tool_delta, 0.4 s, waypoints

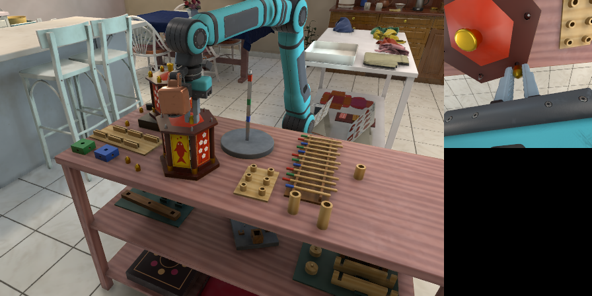R -87 370 788, 0 100 0, 95 0 -30, 16. Camera 1336, 0 51 86, 100 0 0

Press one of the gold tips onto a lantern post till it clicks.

R500498523500500500485
